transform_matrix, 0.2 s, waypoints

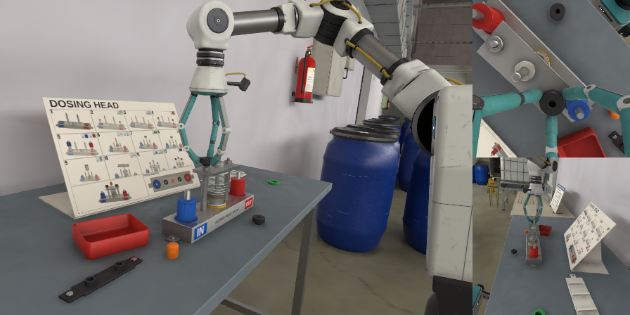R 523 -3 163, 0 -5 -100, -28 96 -5, 30, tips 0 -20 200, 19 11 200, -19 11 200. Base. Camera 113 584 308, 48 -85 -19, -86 -51 9
matrix: -0.959 -0.285 0.000 0.523 -0.284 0.957 -0.052 -0.003 0.015 -0.050 -0.999 0.163; gripper: 0.030; thumb: 0.000 -0.020 0.200; index: 0.019 0.011 0.200; middle: -0.019 0.011 0.200
base: 0.000 0.000 0.000

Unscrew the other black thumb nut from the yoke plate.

matrix: -0.951 -0.310 0.000 0.523 -0.309 0.950 -0.051 -0.003 0.016 -0.048 -0.999 0.163; gripper: 0.014; thumb: 0.000 -0.019 0.200; middle: -0.014 0.008 0.200
